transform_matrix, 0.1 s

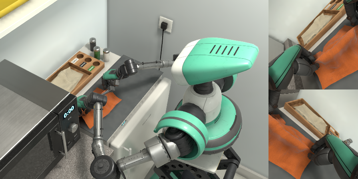R 520 -82 912, 3 -1 -100, 100 1 3, 0, tips 21 42 123, 21 57 126, 4 55 125, -13 55 121, -27 57 110. L 542 109 914, 4 -1 -100, -96 26 -4, 0, tips 23 -42 123, 21 -57 126, 4 -55 125, -12 -55 121, -27 -57 110. Base. Camera -111 995 2211, 29 -63 -72, -89 -46 5
right matrix: -0.007 0.999 0.035 0.520 1.000 0.007 -0.009 -0.082 -0.009 0.034 -0.999 0.912; gripper: 0.000; thumb: 0.021 0.042 0.123; index: 0.021 0.057 0.126; middle: 0.004 0.055 0.125; ring: -0.013 0.055 0.121; little: -0.027 0.057 0.110
left matrix: -0.261 -0.964 0.044 0.542 -0.965 0.261 -0.009 0.109 -0.003 -0.045 -0.999 0.914; gripper: 0.000; thumb: 0.023 -0.042 0.123; index: 0.021 -0.057 0.126; middle: 0.004 -0.055 0.125; ring: -0.012 -0.055 0.121; little: -0.027 -0.057 0.110
base: 0.000 0.000 0.000

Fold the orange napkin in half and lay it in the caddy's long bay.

right matrix: -0.013 0.999 0.035 0.520 1.000 0.014 -0.008 -0.082 -0.009 0.035 -0.999 0.917; thumb: 0.021 0.044 0.123; index: 0.021 0.054 0.125; middle: 0.004 0.054 0.125
left matrix: -0.251 -0.967 0.044 0.542 -0.968 0.251 -0.008 0.110 -0.003 -0.045 -0.999 0.919; thumb: 0.023 -0.043 0.123; index: 0.021 -0.054 0.126; ring: -0.013 -0.055 0.121; little: -0.028 -0.058 0.110
